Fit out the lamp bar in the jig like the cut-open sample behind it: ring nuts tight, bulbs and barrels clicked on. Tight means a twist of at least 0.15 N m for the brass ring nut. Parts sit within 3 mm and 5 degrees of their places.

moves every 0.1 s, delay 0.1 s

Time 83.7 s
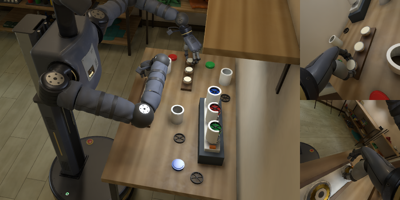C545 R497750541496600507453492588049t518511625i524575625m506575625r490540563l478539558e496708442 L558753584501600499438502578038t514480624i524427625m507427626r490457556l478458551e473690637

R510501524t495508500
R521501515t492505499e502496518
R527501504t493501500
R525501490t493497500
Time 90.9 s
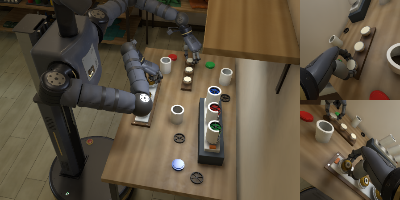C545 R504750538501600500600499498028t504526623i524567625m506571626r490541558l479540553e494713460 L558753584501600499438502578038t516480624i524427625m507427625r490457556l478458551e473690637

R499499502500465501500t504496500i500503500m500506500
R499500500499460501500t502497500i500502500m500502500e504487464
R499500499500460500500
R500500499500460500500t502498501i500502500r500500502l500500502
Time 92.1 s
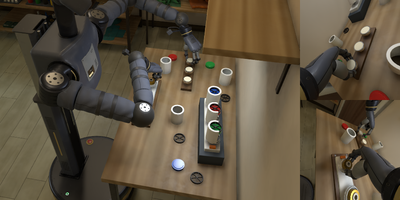C545 R504750538500600500578500563030t514525624i524572626m506569625r490540565l479539559e496707442 L557753584501600499437502578038t515480624i524427625m507427625r490457556l478458551e473690637

Rt506527491i498486496m499487495r500500497l501500497
R500501500499501500500t509528491m500486495r500500497
Rt510527491l500500498
R500501500499508500500r500500497l500500498
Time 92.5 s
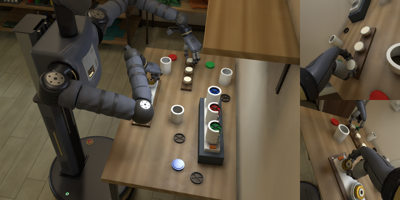C545 R504750539500600501588500547027t510526623i524569625m506567625r490540561l479539555e496709447 L558753584501600499438502578038t515480624i525427625m507427625r490457556l478458551e473690637

R500501500500523500500 Lm499508497
R500501500500528500500t511527491r500501497l500501498e499504525
R499500500500518500500
Rt516527491l500501498
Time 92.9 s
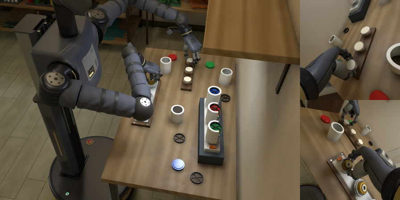C545 R504750539500600501597500525026t506527623i525568625m507568625r491540558l479540553e495710453 L558753584501600499438502578038t515480624i524427625m506427625r490457556l478458551e473690637

Rt518527491m498485494r499501499l500501499
hold
Rt511516496i498493498m499491497r500501500
Rt501501500i500499500m501499500r501500500l500499500
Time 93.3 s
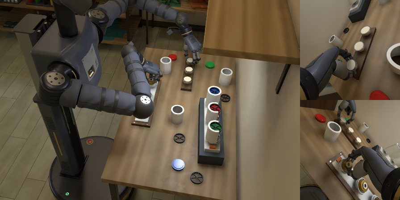C545 R504750539500600500598500520026t506527623i525568625m506568625r490541557l478541551e496710454 L558753584501600499438502578038t515481624i524427625m506427625r490457556l478458551e473690637

R500499500t499499500i500501500m501502500
Rt499497500i500502500m501503500r500499500
R500495500t500496500i499503500m501504500
R500487500500500500500t503492500i499507500m501507500r500499502l501500502
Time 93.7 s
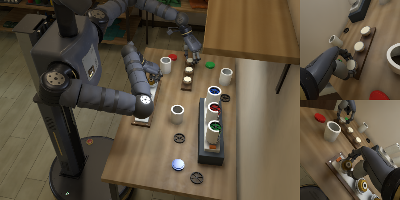C545 R504750539500600500598500519031t505525623i526570625m507570625r491541557l478540552e496710454 L558753584501600499438502578038t515480624i524427625m506427625r490457556l478458551e473690637

R503484500500499500500t506493501i499507500m500505500r500499504l500501504
R508488501500497500500t507495501i499503500m499503500l500500504e504487498
R516492501500495500500t506494501i499504500m499505500r499500506e504486494
R524495502500493500500i499504500m499505500r499501504l500500502e503489492
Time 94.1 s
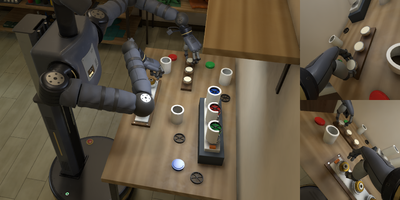C545 R506745539500600500598500521045t511517624i524577625m507576625r491540560l478540555e497707454 L557753584501600499438502578038t515480624i524427625m506427625r490457556l478458551e473690637

R533497503500490500500t502496500l500500502e502492491
R542498504500487500500i500502500m500502500r500500502e502491490
R549498505501485499500t501499500l500500502
R552498506501485499500
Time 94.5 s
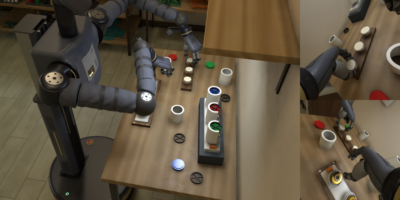C545 R519743541500600500594500535054t514513624i523581625m506581625r490541564l478540557e498702451 L557753584501600499438502578038t515480624i524427625m506427625r490457556l478458551e473690637

R551499506501485499500r500500501e503484501
R549498506501485499500l501499501e503482504
R543497505501487499500e502489509
R532498504501491499500
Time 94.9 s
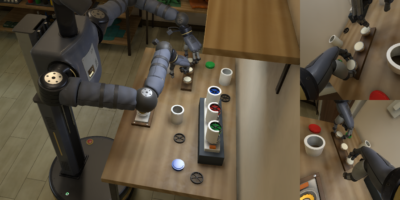C545 R541743543501600500584499555054t515512624i524581625m506581625r490540566l478540559e499697451 L558753584501600499438502578038t515480624i524427625m506427625r490457556l478458551e473690637

R520499502501494499500
R509500501 Lt502485497i498507499m500507498
hold
hold
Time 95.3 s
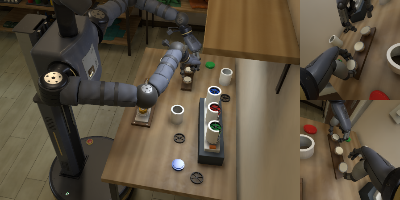C545 R551742545501600501578499563054t515512624i524581625m506581625r490540566l479539559e499696455 L558753584501600499438502578038t515481624i524427625m506427625r490457556l478458551e473690637

R499511500
R500522500
R500525500
R500520500
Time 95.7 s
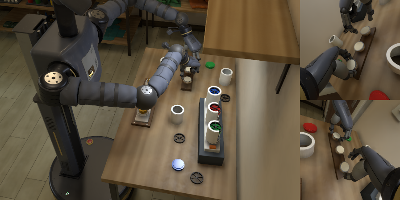C545 R551747545501600501578498563054t515512624i524581625m506581625r490540566l479539559e498699455 L558753584501600499438502578038t516480624i523427625m506427625r490457556l478458551e473690637

R500513500
R500507500t500504500i500496500m500496500
R500503500t500512500i500488500m500488500 Lt500485497
R500502500t500512500m500488500
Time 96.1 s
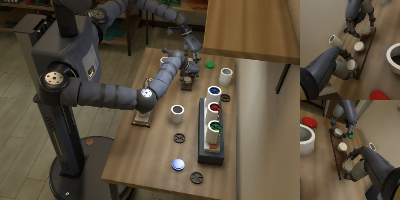C545 R551753545501600501578498563053t515513624i524580625m506581625r490540566l479539559e498702455 L558753584501600499438502578038t516480624i523427625m506427625r490457556l478458551e473690637

Rt501504500i500499500m500499500r500500499
Rt501507498i499501499m500500498r500500497l500500498
Rt501513497i499498499m500498498
R500499499i499495499m500496498r500500497l501500497
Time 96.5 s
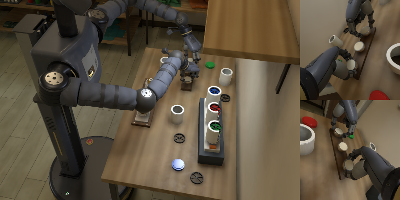C545 R551753545501600501578498563041t515519624i524575625m506575625r490540565l479539559e498703455 L558753584501600499438502578038t516480624i523427625m506427625r490457556l478458551e473690637

R499491499t501513498i500492499m500493499r500500497
R498483498500499500500m500492498l501501498
R494483494500496500500r500500497l500500498e502490489 Lt499485497
R488488488500494500500l500500498e501493480
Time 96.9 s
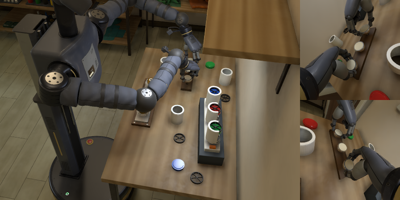C545 R550750545501600501578498563039t515520624i524574625m506574625r490540562l479540556e498701454 L558753584501600499438502578038t516480624i523427625m506427625r490457556l478458551e473690637

R480491480500491500500m500493499r500501497l500500498e499497469
R472491472500487500500e497498460
R465491466500484500500t501514498r500501498l500501498e493498451
R461490462500483500500e490497450
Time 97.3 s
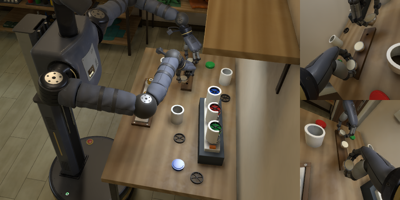C545 R542746537502600501568498573039t515520624i524573625m507574625r490541559l479540553e498699442 L558753584501600499438502578038t515480624i523427625m506427625r490457556l478458551e473690637

R460490461500482501500r500501498l500501498e486497449
R460490461500482501500e484495453
R460490461499482501500
R460490460499482501500r499501499l500501500
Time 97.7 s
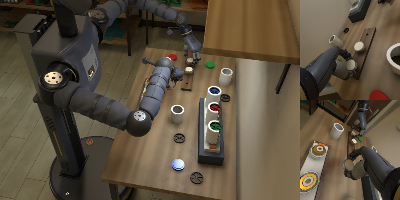C545 R526742520501600502548497588039t515520624i524573625m507574625r490542557l478541551e493698421 L558753584501600499438502578038t514480624i523427625m506427625r490457556l478458551e473690637

R460490460500482501500
R460490461500482501500
R461490462500482501500
R463491464500483501500
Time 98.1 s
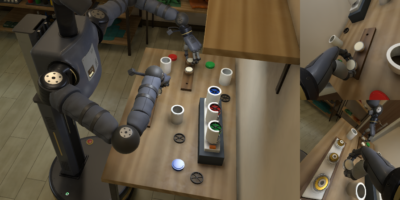C545 R509737503501600502524498597039t515520624i524573625m507574625r490542556l478542551e482696402 L558753584501600499438502578038t514480624i523427625m506427625r490457556l478458551e473690637

R470493471500486501500
R479495480499490501500
R489497490
hold
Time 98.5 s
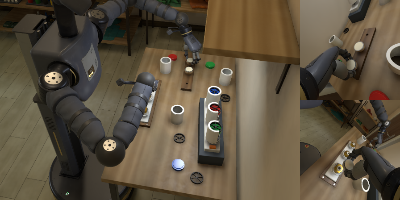C545 R496734491501600502504498600039t515520624i524573625m507574625r490542556l478542551e472696391 L557753584501600499438502578038t514480624i523427625m506427625r490457556l478458551e473690637

hold
hold
R499508499
R498515499e497504498
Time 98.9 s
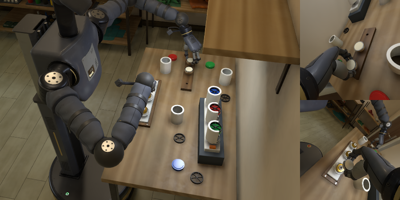C545 R495734490500600502503498600039t515520624i524573625m507574625r490542556l478542551e472696391 L558753584501600499438502578038t514480624i523427625m506427625r490457556l478458551e473690637

R498515499
R500510500500500499500
R500508500
R500506500
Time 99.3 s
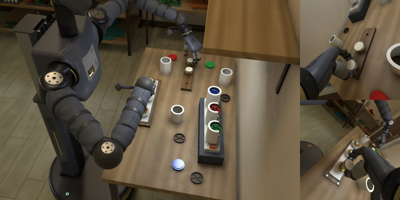C545 R495739490500600502503498600039t515520624i524573625m507574625r490542556l478542551e471697390 L558753584501600499438502578038t514480624i523427625m506427625r490457556l478458551e473690637

R500505500 Lt502485497
R500504500
hold
hold
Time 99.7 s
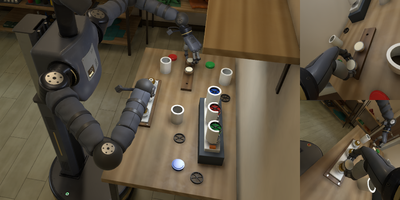C545 R495742490500600501503498600039t515520624i524573625m507574625r490542556l478542551e471699390 L558753584501600499438502578038t515480624i523427625m506427625r490457556l478458551e473690637

hold
R500502499t502527493i498487498m499487496r500500501l501499501
R500504499t505543483i497478494m499479492
R500507500t506550476i497474492m499475489
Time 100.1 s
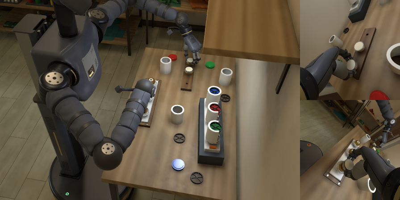C545 R495742490501600502503498600038t515520624i524573625m507574625r490542556l478542551e471699390 L558753584501600499438502578038t515480624i523427625m506427625r490457556l478458551e473690637

R500511500t507551474i497472491m499473489l500500499
R500513500r500501499
R500516500t507551474i496473491m499474489l500501499
R500516500t506550476m499475490
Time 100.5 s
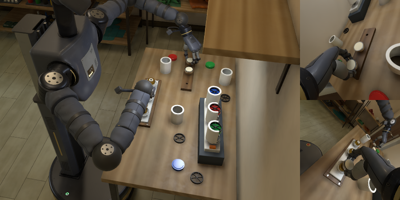C545 R495743490501600502503498600037t515521624i525572625m507573625r490542557l478541551e470700390 L557753584502600499438502578038t515480624i523427625m506427625r490457556l478458551e473690637

R500515499t506547479i497476493m499477492
R500510499t505545481i497478493m498479492
R500504499t505543483i497479494m499480493
R500500499t504541484i497480494m499481493
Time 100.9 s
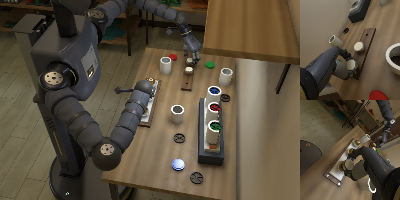C545 R495743490501600502503498600037t515520624i525572625m507572624r490543556l478542551e470700390 L557753584502600499438502578038t515480624i523427625m506427625r490457556l478458551e473690637

R500497499t504540485i498480495m500481494
R500497499t504539486i498481495
Ri497481495m499481494
Rt504536487i497482495m499482493 Lt499485497m501507499
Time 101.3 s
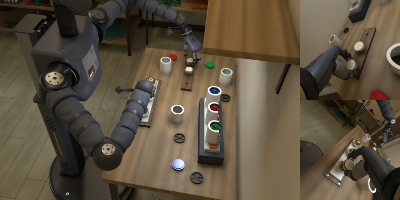C545 R495742490500600502503498600037t515521624i525572625m507573625r490543556l478542551e470700390 L558753584501600499438502578038t516480624i523427625m506427625r490457556l478458551e473690637

Rt503534489i497483496m499483494
Rt502526493i498487497m500487496 L499499500
R500499500t501509498i500496499m500496499 L499491499
Rt500499500i500501500m500501500 L498484498500501500500
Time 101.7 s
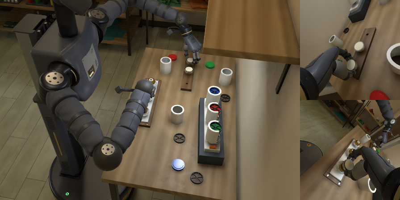C545 R495742490500600502503498600038t515520624i524572625m506573625r490543556l478542551e470700390 L558753584501600499438502578038t514480624i523427625m507427626r490457556l478458551e473690637

Rt500499500i500502500m500502500 L495483494500504500500
R500497500t500498500i500503500m500503500 L491486490500506500500t502485497m500508497
R500490499t500497500i500504500m500504500 L486487484500509500500
R501484498500501500500t500491500i500507500m500507500r500498503l500498504 L481487478500512501500
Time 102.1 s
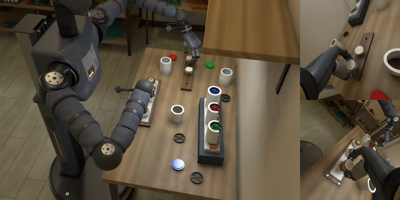C545 R495742490501600502503498600042t515518624i524575625m506575625r490543556l478542551e471699390 L556747581501600499441502581038t514480624i524427625m507427626r490457556l478458551e472689637

R503485494500503500500t500494500i500504500m500504500r500497504l500499503 L476488471500515500500
R505491489500506500500i499503500m500503500r500498507l501498506 L473490467500517500500
R509496481500509500500t500496500i499505500m500505500l500500503 L472493466500517500500
R514498474500512500500r500500504l500500503 L472494466500517501500
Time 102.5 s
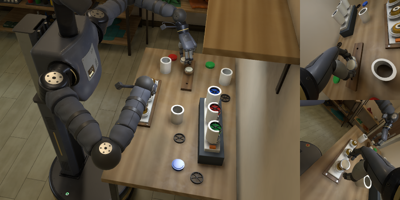C545 R497736487501600502507498600055t515511624i524580625m506581625r490540560l478540555e469696389 L546742570501600499460502591038t515480624i524427625m507427625r490457556l478458551e473689637

R519502466500515500500t500498500r500500502l500500502e475495482 L471495467500517501500
R522506461500517500500r500500502e472497482 L471495466499517500500
R523509458500518500500r500500502e471499483 L471495466499517500500
R523511458500519500500l501500501e473500486 L472495466500517500500
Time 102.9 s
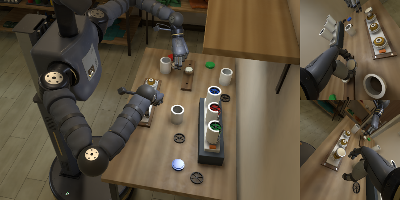C545 R504737474501600502528498596062t514508624i523585625m506585625r490540565l478540558e459695381 L534740555501600498484502599038t515480624i524427625m507427625r490457556l478458551e476689636

R523511458500519500500e475500488 L472495467500517500500
R523511458500518500500l501499501e478499490 L472495467500517500500
R523511458500518500500 L471495467500517501500e522503485
R523510458499519500500 L472495466500517501500e525500482
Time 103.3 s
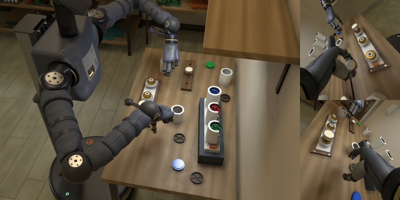C545 R514741456501600502553498585062t514508624i523585625m506585625r490540566l479540559e449695376 L522738541501600499509501600038t515480624i524427625m507427625r490457556l478458551e484691631

R523511458499519500500 L472495466500517500500
R523511459500518500500 L472496466500517500500
R522510459500518500500 L472495467499516501500
R522510461500518499500 L473495469499515501500
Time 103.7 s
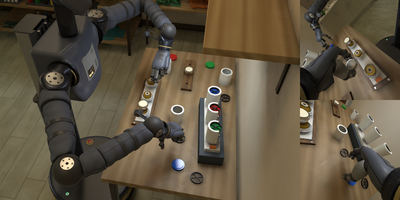C545 R525746438501600501574499567062t514509624i523585625m506585625r490540566l479539559e443695374 L510736526500600499534501594038t515480624i524427625m507427625r490457556l478458551e495692623

R517508468499514499500 L478496475500513500500
R512505477499510500500 L485497483500509500500
R507502488500506500500 L493499492
L498500498499501500500
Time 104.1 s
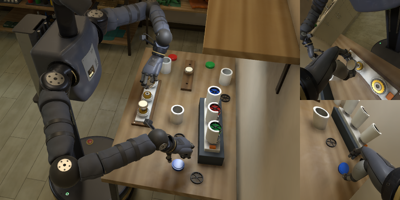C545 R532750424501600501587499550062t514509624i523585625m506585625r490540566l479539559e441696373 L501734515499600499551501586038t515480624i524427625m507427625r490457556l478458551e504694613

R500500501
hold
R499502500 L500500500t502485497
R499512501 L499506499501500500500
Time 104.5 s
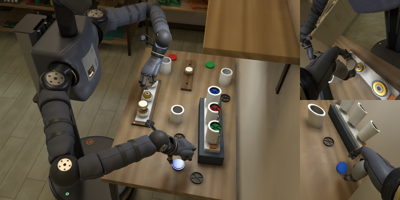C545 R533750423501600501588498548062t514509624i523585625m506585625r490540566l479539559e441696373 L500734515499600498552502585038t515480624i524427625m507427625r490457556l478458551e504694612

R499522502 L498513499
R500525501 L499514499
R500521500 L500511500
R500513500499500499500 L500508500
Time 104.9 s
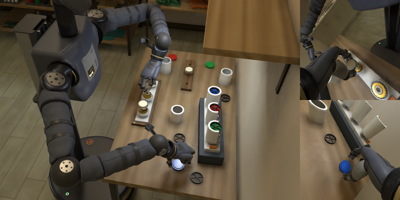C545 R533757424501600501588498548062t514509624i523585625m506585625r490540566l479539559e442698374 L500738514499600499552501585038t516480624i524427625m507427625r490457556l478458551e504696612

R499507501t501504500i500496500m500496500 L500506501
R500503501t501512500i500488500m500488500 L500505501
Rm500488500 L500504500e500498501
Rt500504500i500498500m500498500r500500499
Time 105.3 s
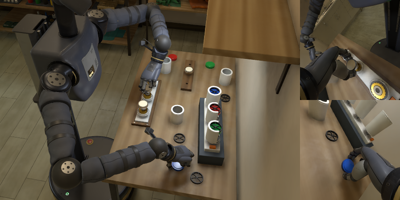C545 R533761424502600500588498548053t515513624i523580625m506581625r490540566l479539559e442700374 L500741514499600499552501585038t516480624i524427625m507427625r490457556l478458551e504697612

Rt500509499i500499500m500499499r500500497l500500498
Rt501515498i500496499m500496498
Rm500494498r500500497l501500497
Rt501514498i499491499m500491498r500500497
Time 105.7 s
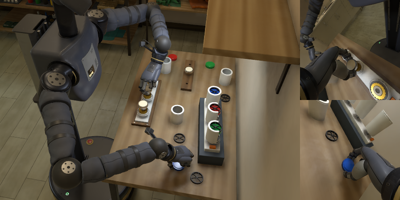C545 R533761424502600500588498548046t515517624i524578626m506579625r490540564l479539558e442700374 L500742514499600499552501585038t516480624i524427625m507427625r490457556l478458551e504696612

Rr500500497l501501497
Rr500500497 Lt501480495i499510498m499509497l500500501
Rr500500497l500500498 L500502501t503464488i498518496m499517494r500500501
Rr500501497l500500498 L500505501t506449476i497527492m499525490
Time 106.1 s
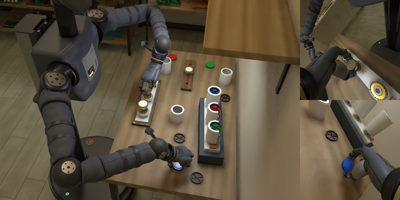C545 R533761424502600500588498548045t515517625i524577625m506577625r490540561l479540555e442700374 L500742514499600499552501585038t516480624i524427625m506427625r490457556l478458551e504696612

L500507500t506450475i497527491m499526489
L500510500t506449475i497528491r500500499
R500501500m500493499r500501498l500501498 L500514500m500526489l501500499
L500516500501500501500
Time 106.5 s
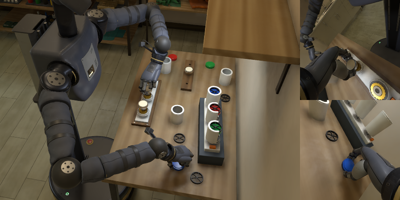C545 R533761424502600500588498548045t515517625i524576625m506577625r490541558l479540553e442700374 L500743514500600498552502585036t516479624i523427625m504428625r490457557l478458552e504697612

L500516500t505452477i498526492m501524490
Rr499501499l500501499 L500515501t504454480i498524493m500522492
L500509501t504456482i498522494m500521493
L500503501t504457483m501520493
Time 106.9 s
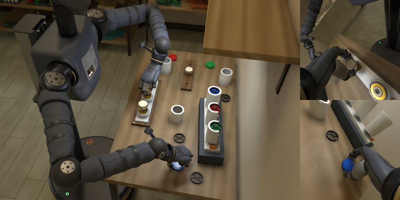C545 R532761424502600500588498548045t515517625i524577626m506577625r490542556l478541551e442700374 L500743514500600498552502586036t516480624i524428625m505429624r490457556l478458551e504697612

L500499501t504458483i497521494m501520493
L500497501t503459484m501519493
L499496501t503461485i497520494
Lt503461486i497520495m500519494
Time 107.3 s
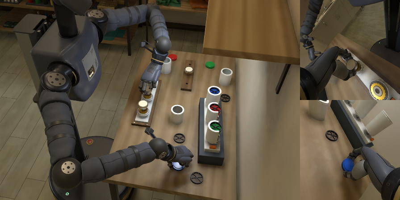C545 R533761424502600500588498548045t515517625i524576626m506577625r490542556l478542551e442700374 L500743514499600499552501585037t516479624i524427625m506428624r490457556l478458551e504697612

L500497500t503462486
hold
Lt503464487i498519495m500518494
Lt502473493i498514497m500513496
L500498500t500490498i499505499m500505499
Lt500501500i500499500m500499500
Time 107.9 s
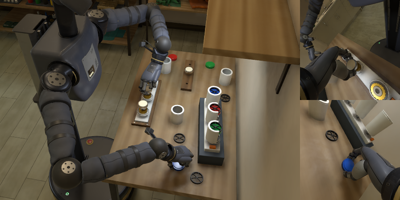C545 R533761424502600500588498548045t515517625i524576626m506577625r490542556l478542551e442700374 L500742514499600499552502585037t516480624i524427626m505428625r490457556l478458551e504697612

Lt500502500i500498500m500498500
L500497500t500503500i500497500m500497500
L500491501t500504500i500496500m500496500
L501484502500499500500t500507500i500493500m501493500r500500503l500501504
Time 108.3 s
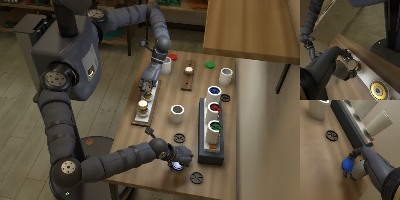C545 R533761424502600500588498548045t515517625i524576626m506577625r490542556l478542551e442700374 L500741514499600499552501585043t516483624i524424626m505425625r490457556l478458551e504697612

L504485505500497500500t499505500i500496500m501496500r500501504l500501503
L509490508500495500500m501497500r500502507l501502506
L516496515500492500500i499499500r500501504l500500503
L524499521500489500500r500499503l500500503
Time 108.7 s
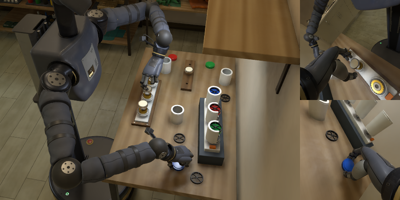C545 R533761424502600500588498548045t515517625i524576626m506577625r490542556l478542551e442700374 L502736517499600499547501588054t515488624i524419626m506420625r490459561l479460556e503694614

L532501529500485500500r500500502l500500502
L538503534500483500500e476494525
L540505537500482500500t500499500e476493523
Re502496500 L541505537500482500500r500500502l500500501
